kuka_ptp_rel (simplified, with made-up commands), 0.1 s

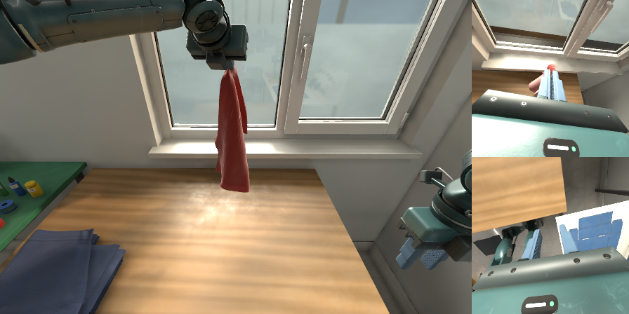R joints 69 84 -66 131 -90 94 47, 319 -331 1042, -1 -1 -100, 0 -100 1, 36. L joints 121 17 -100 78 72 -59 -120, 651 20 1317, 83 -17 -54, -19 -98 1, 3. Torso joints 465. Base. Head 0 34. Camera 118 1 1411, 82 0 -57, 0 -100 0

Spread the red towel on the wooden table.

R: PTP_REL {A1 0.07, A2 -0.54, A3 0.26, A4 -0.65, A5 0.35, A6 -0.65, A7 -1.63}
L: PTP_REL {A1 0.18, A2 0.41, A3 0.01, A4 0.90, A5 -0.16, A6 -0.22, A7 0.49}
L: GRIP(0.0)
